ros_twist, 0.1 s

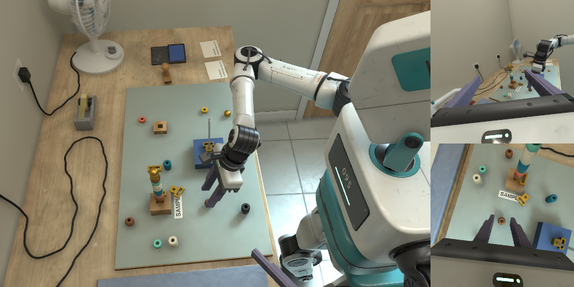R 440 -129 73, 34 4 -94, 13 -99 0, 46. L 424 175 293, 56 -83 -7, -83 -55 -6, 128. Base. Camera 488 386 1015, -7 -60 -80, -99 11 1

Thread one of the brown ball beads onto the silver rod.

right_twist: {linear: {x: 0.000, y: 0.001, z: -0.046}, angular: {x: 0.00, y: 0.00, z: 0.00}}
right_gripper: {position: 0.046}
left_twist: {linear: {x: 0.000, y: 0.000, z: 0.000}, angular: {x: 0.00, y: 0.00, z: 0.00}}
left_gripper: {position: 0.128}
cmd_vel: {linear: {x: 0.000, y: 0.000}, angular: {z: 0.00}}
